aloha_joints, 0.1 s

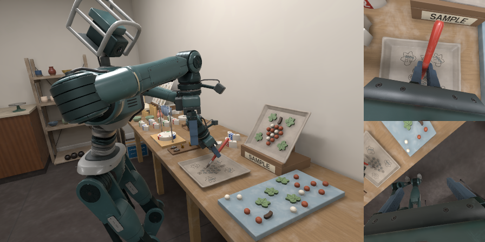R joints 117 73 -102 120 -76 98 -132, 364 -314 312, 0 0 -100, 0 -100 0, 110. L joints 68 16 -97 97 37 -86 103, 482 35 75, 49 14 -86, 27 -96 0, 13. Torso joints 433. Base. Camera 348 -926 528, -2 96 -27, 100 0 -8
[1.189, 0.285, -1.692, 1.692, 0.645, -1.505, 1.800, 0.12, 2.038, 1.273, -1.775, 2.101, -1.331, 1.711, -2.311, 1.00, 0.433, 0.000, 0.000, 0.000]

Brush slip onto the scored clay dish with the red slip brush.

[1.186, 0.287, -1.695, 1.693, 0.640, -1.503, 1.802, 0.00, 2.038, 1.273, -1.775, 2.101, -1.331, 1.711, -2.311, 1.00, 0.433, 0.000, 0.000, 0.000]
